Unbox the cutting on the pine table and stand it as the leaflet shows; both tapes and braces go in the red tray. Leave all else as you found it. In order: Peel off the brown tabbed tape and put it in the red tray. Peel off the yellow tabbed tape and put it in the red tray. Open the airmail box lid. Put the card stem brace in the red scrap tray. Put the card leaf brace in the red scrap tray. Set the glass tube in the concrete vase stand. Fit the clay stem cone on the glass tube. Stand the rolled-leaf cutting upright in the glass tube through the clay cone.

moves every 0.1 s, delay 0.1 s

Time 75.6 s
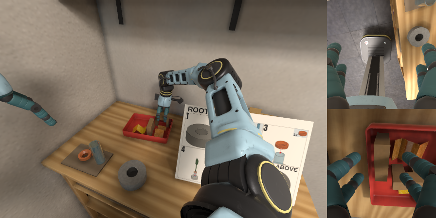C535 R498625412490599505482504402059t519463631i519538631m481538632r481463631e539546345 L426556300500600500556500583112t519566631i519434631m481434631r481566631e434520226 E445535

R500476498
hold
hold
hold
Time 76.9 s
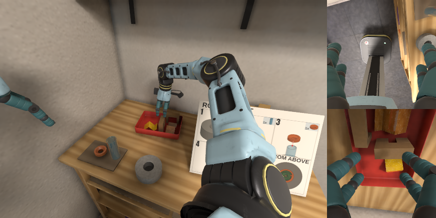C535 R498620412490599505482504402059t519463631i519538631m481538632r481463631e537543343 L425556300500600500556500583112t519566631i519434631m481434631r481566631e431520225 E445535

B535552496
B533547496
B528541496
B522533497
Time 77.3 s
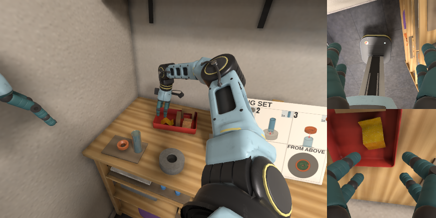C535 R499620412490599505482504402059t519463631i519538631m481538632r481463631e539544344 L426556301500600500556500583112t519566631i519434631m481434631r481566631e433520226 E445535

B516523498
B509512499
hold
hold
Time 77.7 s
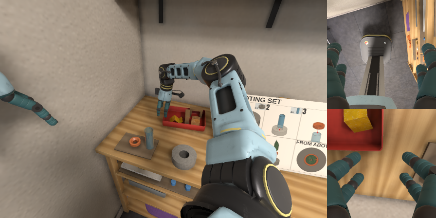C535 R499620412490599505482504402059t519463631i519538631m481538632r481463631e542544345 L426556301500600500556500583112t519566631i519434631m481434631r481566631e436520227 E445535

hold
hold
hold
hold
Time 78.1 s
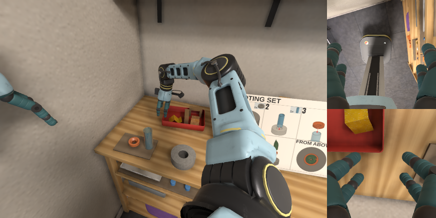C535 R498620412490599505482503402059t519463631i519538631m481538632r481463631e540544344 L426556300500600500556500583112t519566631i519434631m481434631r481566631e434520226 E445535

hold
hold
R497492490500503499500
R491484479499506499500
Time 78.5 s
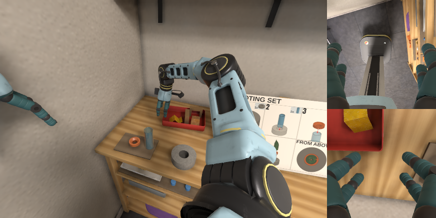C535 R498620412490599505482503402059t519463631i519538631m481538632r481463631e540543344 L426556301500600500556500583112t519566631i519434631m481434631r481566631e434520226 E445535

R483476465498510498500
R478472454497513497500
R474472446497515496500
R473474441497516496500
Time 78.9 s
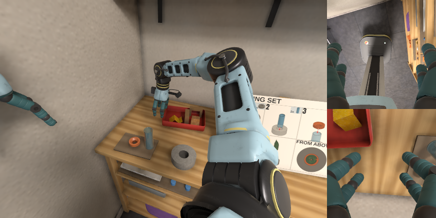C535 R493613402493600504472502404059t519463631i519538631m481538632r481463631e544536341 L426556300500600500556500583112t519566631i519434631m481434631r481566631e434520226 E445535

R473478438496516496500
R475481438496516497500
R480484443496514497500
R487487452497512498500
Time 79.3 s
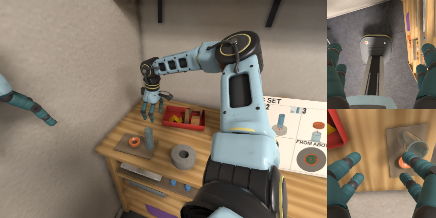C535 R485607383498600503456501410059t519463631i519538631m481538632r481463631e544527337 L426556301500600500556500583112t519566631i519434631m481434631r481566631e434520227 E445535

R493491468497508498500
R497495482
hold
hold
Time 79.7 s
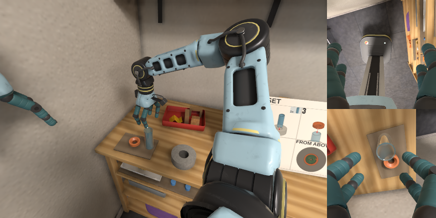C535 R482604374500600501448500414059t519463631i519538631m481538632r481463631e544524335 L426556301500600500556500583112t519566631i519434631m481434631r481566631e434520227 E445535

hold
hold
R501512495
R502526493
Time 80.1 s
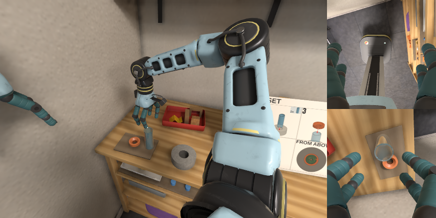C535 R482605373500600500448500414059t519463631i519538631m481538632r481463631e544524335 L426556301500600500556500583112t519566631i519434631m481434631r481566631e434520227 E445535

R502538493e497513509
R501541495
R501535496
R501528497
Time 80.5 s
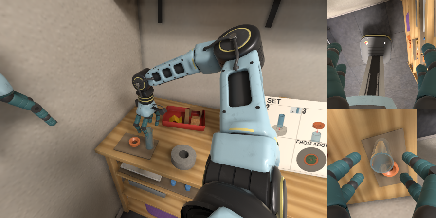C535 R483617372500600499448500415059t519463631i519538631m481538632r481463631e542528338 L426556301500600500556500583112t519566631i519434631m481434631r481566631e434520226 E445535

R501522497
R500519498
R500513498
R500507499
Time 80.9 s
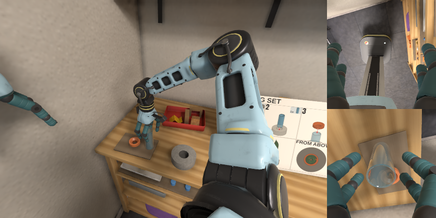C535 R483624372500600500448500415059t519463631i519538631m481538632r481463631e541530339 L426556301500600500556500583112t519566631i519434631m481434631r481566631e434520227 E445535

hold
hold
hold
Rt500505500i500495500m500495500r500505500
hold
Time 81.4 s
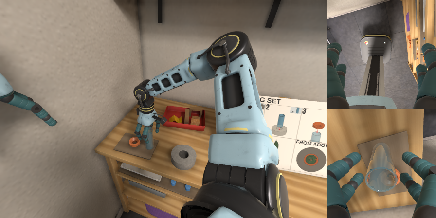C535 R483624372500600500448500415058t519463631i519537631m481537632r481463631e541530339 L426556301500600500556500583112t519566631i519434631m481434631r481566631e434520227 E445535

Rt500505500r500505500
Rt500505500i500495500m500495500r500505500
Rt500505500i500495500m500495500r500505500
Rt500505500i500495500m500495500r500505500
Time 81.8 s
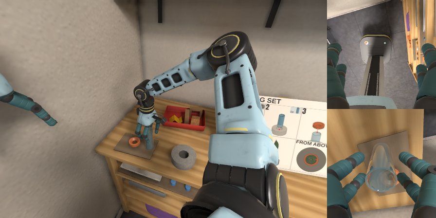C535 R483624372500600500448500415045t519470631i519531632m481531632r481469631e541530339 L426556301500600500556500583112t519566631i519434631m481434631r481566631e434520227 E445535

Rt500505500i500494500m500494500r500505500
Rt500505500i500494500m500494500r500505500
Rt500505500i500494500m500494500r500505500
Rt500505500i500494500m500494500r500505500
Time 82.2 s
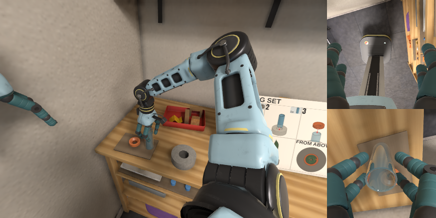C535 R483624372500600500448500415033t519476631i519525632m481525632r481474631e541530339 L426556301500600500556500583112t519566631i519434631m481434631r481566631e434520227 E445535

Rt500505500i500494500m500494500r500506500
Rt500505500i500494500m500494500r500505500
Rt500505500i500494500m500494500r500505500
Rt500505500i500494500m500498500r500501500
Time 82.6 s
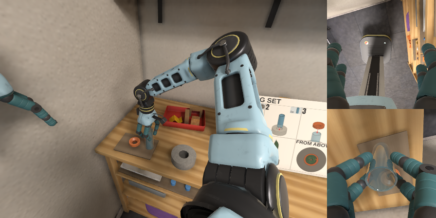C535 R483624372500600500448500415022t519481631i519519632m481520632r481479632e541530339 L426556301500600500556500583112t519566631i519434631m481434631r481566631e434520227 E445535

Rt500501499i500498499m500497499r500502499
Rt500514494i500479491m500477490r500522491
Rt500523488i500466480m500463479r500536481
Rt500525487i500464478m500462477r500537479
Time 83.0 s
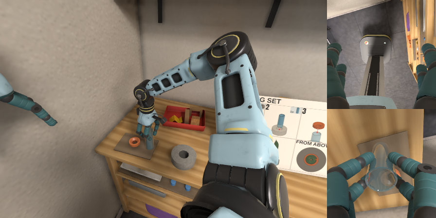C535 R483625372500600500448500415016t519484630i519516631m481517631r481482631e541530339 L426556301500600500556500583112t519566631i519434631m481434631r481566631e434520226 E445535

Rt499523489i500466479m500464479
Rt499521490
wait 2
R501491499
R502483498
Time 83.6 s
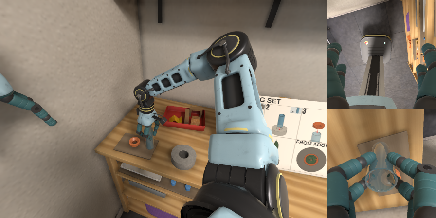C535 R483624372500600500448500415014t520485629i519515630m481517631r481482630e541530339 L426556301500600500556500583112t519566631i519434631m481434631r481566631e434520226 E445535

R506474496
R514468494501499500500
R531468489501498500500t499522489i500464478m500463477r500537478
R547472483501497500500t498525487i500461473m500459472r500541473
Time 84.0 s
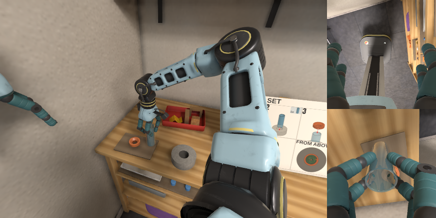C535 R487616371499600501449500414014t520485629i519515630m481517631r481482630e547527336 L426556301500600500556500583112t519566631i519434631m481434631r481566631e434520226 E445535

R559478477t498528484i500458468m500456467r500544468
R564483474500497499500t498529483i500456466m500455465r500545466
R565488471
R564492470499497499500
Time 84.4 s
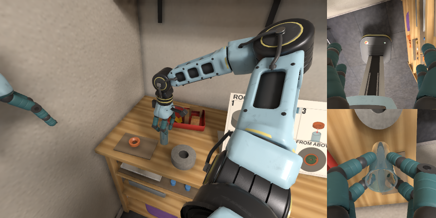C535 R505610364499600502452501412013t520485629i519515630m481516631r481482630e563521325 L426556301500600500556500583112t519566631i519434631m481434631r481566631e434520227 E445535

R557497472
R546500476498498499500
R531501483498499499500e515498479
hold
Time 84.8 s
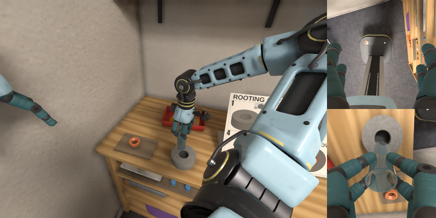C535 R520609357499600501454500411013t520485629i519515630m481516631r481482630e572517313 L425556301500600500556500583112t519566631i519434631m481434631r481566631e434520227 E445535

hold
hold
hold
hold
hold
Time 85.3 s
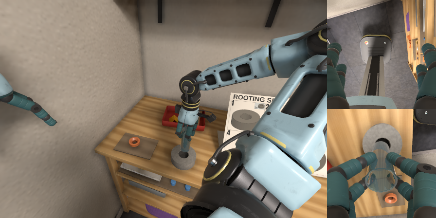C535 R522609356500600500454500411013t520485629i519515630m481516631r481482630e573518312 L425556301500600500556500583112t519566631i519434631m481434631r481566631e434520227 E445535

hold
R501500499
hold
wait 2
R500512498
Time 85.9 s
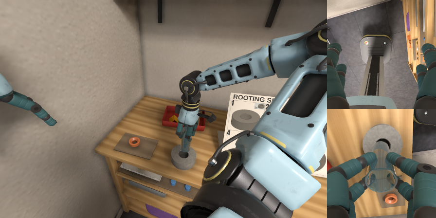C535 R522610357500600500454500411013t520485629i519515630m481516631r481482630e573518312 L425556301500600500556500583112t519566631i519434631m481434631r481566631e434520227 E445535

R499523497
R499528497
R500524497
R500520498
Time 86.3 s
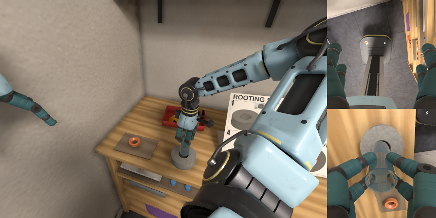C535 R522617356500600500454499411013t520485629i519515630m481516631r481482630e572519315 L425556301500600500556500583112t519566631i519434631m481434631r481566631e434520227 E445535

R500517498
R501518498
R501516499
R501511499
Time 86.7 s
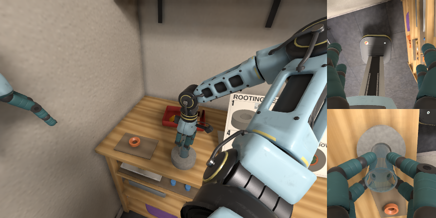C535 R522623356499600500454499411013t520485629i519515630m481516631r481483630e571521319 L426556301500600500556500583112t519566631i519434631m481434631r481566631e434520227 E445535

hold
hold
hold
hold
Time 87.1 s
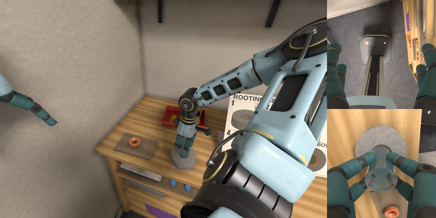C535 R522624356499600500454499411013t520485629i519515630m481516631r481483630e570521319 L426556301500600500556500583112t519566631i519434631m481434631r481566631e434520227 E445535

Rt498528484i501457466m501455465r501545466
R501500499t499522489i501464477m501463476r501537477
Rt500508497i500486494m500486494r500514494
Rt500499500i500501500m500501500r500499500
Rt500497500i500503500m500503500r500497500
Rt499495500i500504500m500505500r500496500
Rt499482501i500519500m500518500r500483500
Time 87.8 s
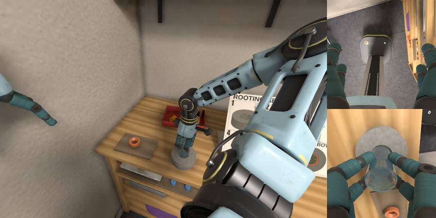C535 R522625356499600500454499411019t520482630i519518631m481519631r481480631e570521319 L426556301500600500556500583112t519566631i519434631m481434631r481566631e434520227 E445535

Rt499470500i500530499m500529499r500472499
Rt499477500i500526499m500524499r500478499
Rt499489500i500513500m500512500r500488500
Ri500503500m500502500r500498500
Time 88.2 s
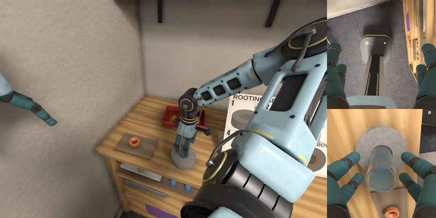C535 R522625356500600500454500411071t519456630i519543631m481543631r481457630e570521320 L425556301500600500556500583112t519566631i519434631m481434631r481566631e434520227 E445535

Rr500501501
Ri500499500
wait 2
R500496499
R500486499
R500473499
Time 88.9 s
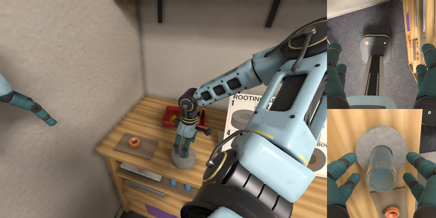C535 R522624356500600500454500411071t518457631i519544631m481543631r481457631e570521319 L425556301500600500556500583112t519566631i519434631m481434631r481566631e434520227 E445535

R500463498
R496459499
R480464505501503500500
R463473512502506501500
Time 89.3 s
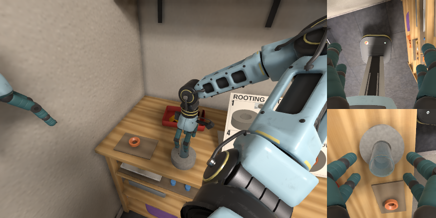C535 R521613356500600500454500411070t518457631i519544631m481543631r481457631e572518314 L425556301500600500556500583112t519566631i519434631m481434631r481566631e434520227 E445535

R447484518503509501500
R438493522504511502500
R434500523504512502500
R432506523504513503500
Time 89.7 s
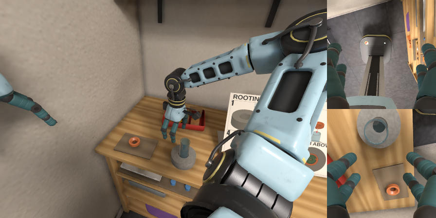C535 R505608362500600503446503416070t518457631i519544631m481543631r481457631e563521325 L425556301500600500556500583112t519566631i519434631m481434631r481566631e434520227 E445535

R433512523504514504500
R434518524504514505500
R435523523503514506500
R437526521502512507500
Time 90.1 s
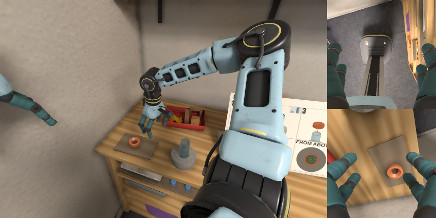C535 R485612370499600507434504425070t518457631i519544631m481543631r481457631e546525336 L426556301500600500556500583112t519566631i519434631m481434631r481566631e434520227 E445535

R443523516501510507500
R453519512500507506500
R469512507
hold
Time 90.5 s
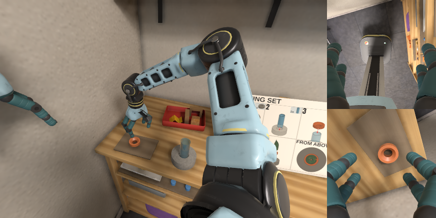C535 R468619375495600507426501433070t518457631i519544631m481543631r481457631e531529340 L426556301500600500556500583112t519566631i519434631m481434631r481566631e435520226 E445535

R494502500501501502500
hold
hold
R500499499
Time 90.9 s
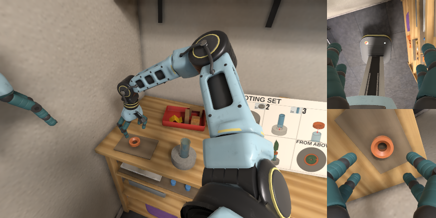C535 R465620376493599508425500434070t518457631i519544631m481543631r481457631e530530340 L426556301500600500556500583112t519566631i519434631m481434631r481566631e434520227 E445535

R500501499
R500513499
R501527498
R500538498
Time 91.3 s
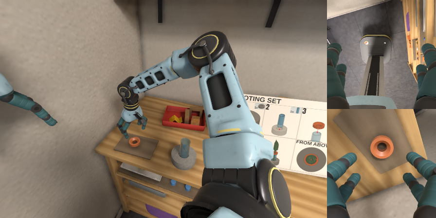C535 R465623376493599508425500434070t518457631i519544631m481543631r481457631e528531341 L426556301500600500556500583112t519566631i519434631m481434631r481566631e434520227 E445535

R499542499500500500500
R499537500
R499531500
R499524500
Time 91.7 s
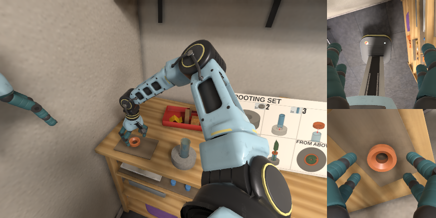C535 R465636376493599508425500434070t518457631i519544631m481543631r481457631e524536342 L426556301500600500556500583112t519566631i519434631m481434631r481566631e435520226 E445535

R499520500
R499513500
hold
R500502499
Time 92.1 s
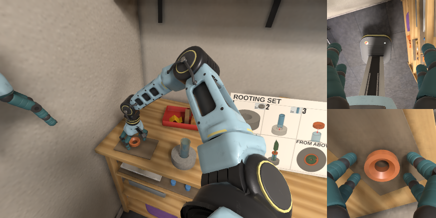C535 R464641376493599508425500434070t518457631i519544631m481543631r481457631e521539343 L426556301500600500556500583112t519566631i519434631m481434631r481566631e435520226 E445535

hold
hold
Rt500506500i500494500m500495500r500505500
hold
Rm500495500
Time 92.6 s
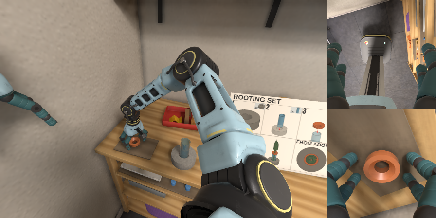C535 R464641376493599508425500434063t518461631i519540631m481541631r481460631e521539343 L426556301500600500556500583112t519566631i519434631m481434631r481566631e435520227 E445535

Rt500505500i500495500m500495500r500505500
Rt500505500i500495500m500495500r500505500
Rt500505500i500495500m500495500r500505500
Rt500505500i500495500m500495500r500505500
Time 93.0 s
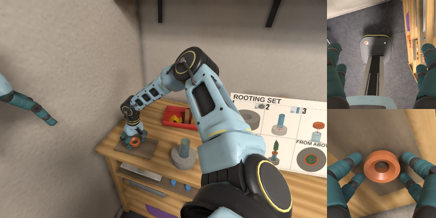C535 R464641376493599508425500434052t518466631i519535631m481535631r481465631e521539343 L426556301500600500556500583112t519566631i519434631m481434631r481566631e435520227 E445535

Rt500505500i500495500m500495500r500505500
Rt500505500i500495500m500495500r500505500
Rt500505500i500495500m500495500r500505500
Rt500505500i500495500m500495500r500505500
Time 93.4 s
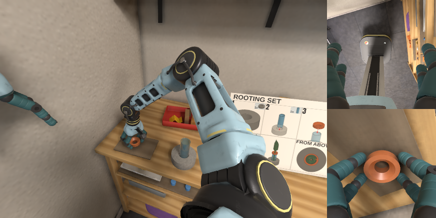C535 R464641376493599508425500434042t518472631i519530631m481530631r481470631e521539343 L426556301500600500556500583112t519566631i519434631m481434631r481566631e435520227 E445535

Rt500505500i500495500m500495500r500505500
Rt500499500i500501500m500499500r500505500
Ri500501500r500502500
Rt500514496i500480494m500479494r500520494
Rt500525491i500464485m500464485r500535484
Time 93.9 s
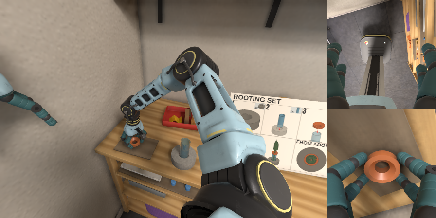C535 R464641376493599508425500434038t518473631i519528631m481528631r481474631e521539343 L426556301500600500556500583112t519566631i519434631m481434631r481566631e435520227 E445535

Rt500526490i500461483m500461482r500538481
Ri500463483
hold
hold
R501491498r500535483
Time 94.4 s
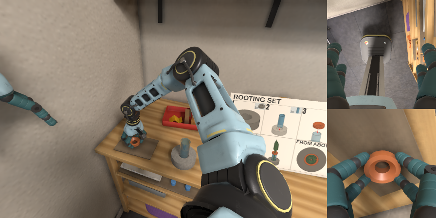C535 R464641376493599508425500434034t519476630i519526630m481526631r481476631e521539343 L426556301500600500556500583112t519566631i519434631m481434631r481566631e435520227 E445535

R502482498
R507471496500499499500
R514462493500497498500
R529457488500494496500t500525490i500461481m500460480r500537481e537480493
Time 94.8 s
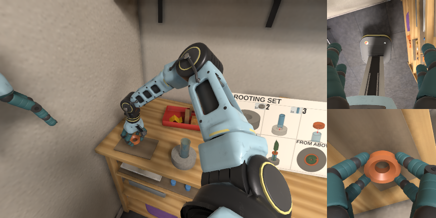C535 R466634376493599508426500433034t519476630i519526630m481526631r481476631e525535342 L426556301500600500556500583112t519566631i519434631m481434631r481566631e435520226 E445535

R542455483500492495500t500528488i500457477m500456476r500541477
R552456478499490494500t499531485i500453472m500453471r500545472
R556457475499489494500t499532484i500452470m500452469r500547469
R557459474499487494500
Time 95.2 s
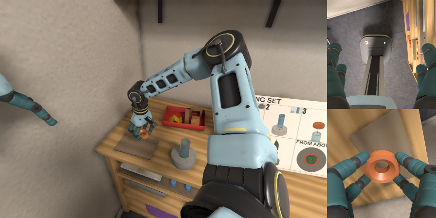C535 R480620371497600508433504426033t520476630i519526630m481525631r481476631e543528338 L426556301500600500556500583112t519566631i519434631m481434631r481566631e434520227 E445535

R558460473499486494500
R560464472498485495500e554482463
R563467472498485497500e551480455
R567475474498484500500e551482447
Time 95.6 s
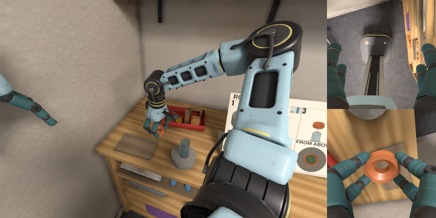C535 R498609363499600507446506416033t520477630i519526630m481525631r481477630e561522327 L426556301500600500556500583112t519566631i519434631m481434631r481566631e434520227 E445535

R569483476497483503500e550488442
R563494480497485506500
R552501484498488507500
R533504490498492506500
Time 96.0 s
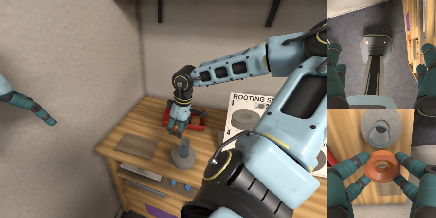C535 R517605358493600505460501408033t520477630i519526630m481525631r481477630e576519310 L426555301500600500556500583112t519566631i519434631m481434631r481566631e434520227 E445535

R518502494
hold
Rt498530486i501454473m501455472r501544473
R501499498500500499500t498524491i501461481m501462480r501537481
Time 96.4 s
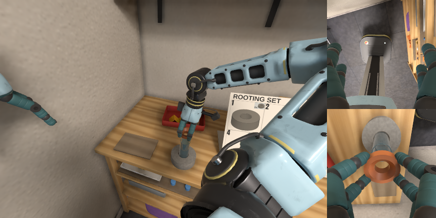C535 R522606356490599503464499407033t520477630i519526630m481525631r481477630e579520306 L425556301500600500556500583112t519566631i519434631m481434631r481566631e434520227 E445535

Rt498522492i501463483m501464482r501535483
Ri501463483m501464482r501535483
R501501499i501463483m501464482r501535483
R501511499t499523491i501463483m501463482r501535483
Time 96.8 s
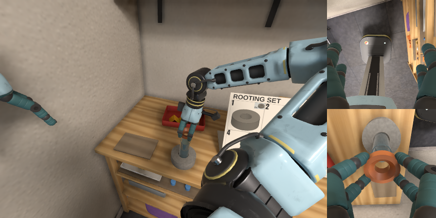C535 R522606356490599503464499407034t519476630i519526631m481526631r481476631e579520307 L425555301500600500556500583112t519566631i519434631m481434631r481566631e434520227 E445535

R500520499i501463483m501463482r501535483
R500523499i501463483m501463482r501535483
R500519499t499526489i501459479m501459478r501539479
R500515499t499529487i501455474m501456473r501543474
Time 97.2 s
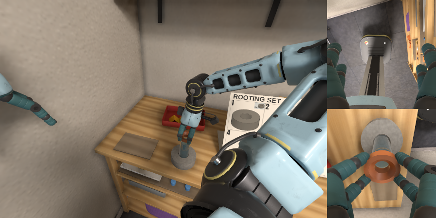C535 R522612356490599503464499407034t519476630i519526630m481526631r481476631e578521310 L425555301500600500556500583112t519566631i519434631m481434631r481566631e434520227 E445535

R501512498t499532485i501452470m501452469r501546470
R500508498t499527488i501457477m501458476r501541477
Rt499523492i502463483m502464482r502535483
Ri502463483m502464482r502535483
